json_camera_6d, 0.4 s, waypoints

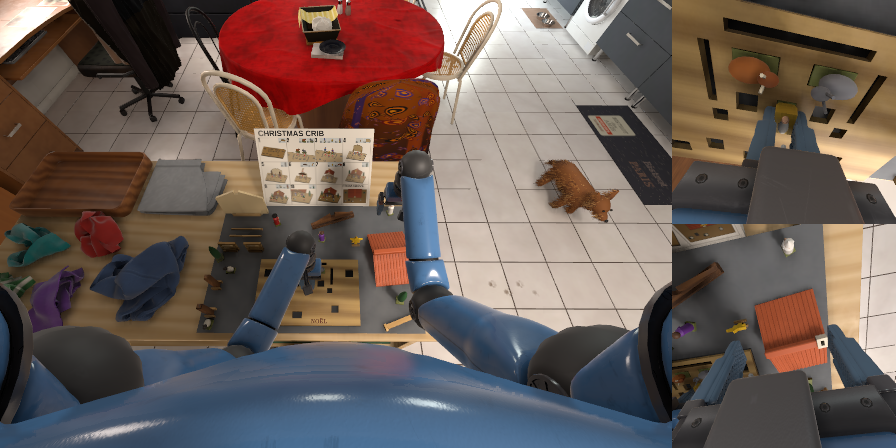R 186 -44 835, 0 41 91, 100 0 0, 94. L -93 198 884, 0 64 76, 100 0 0, 21. Base. Head 0 60. Camera 910, 0 -50 -87
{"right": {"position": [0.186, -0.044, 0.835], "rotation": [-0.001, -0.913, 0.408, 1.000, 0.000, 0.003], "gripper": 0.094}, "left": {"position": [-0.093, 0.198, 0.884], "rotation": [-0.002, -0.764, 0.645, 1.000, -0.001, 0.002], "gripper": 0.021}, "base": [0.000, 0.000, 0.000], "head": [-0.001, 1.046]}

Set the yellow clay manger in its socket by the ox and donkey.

{"right": {"position": [0.186, -0.044, 0.835], "rotation": [-0.001, -0.913, 0.408, 1.000, 0.000, 0.003], "gripper": 0.094}, "left": {"position": [-0.093, 0.198, 0.885], "rotation": [-0.002, -0.765, 0.644, 1.000, -0.001, 0.002], "gripper": 0.036}, "base": [0.000, 0.000, 0.000], "head": [-0.002, 1.046]}
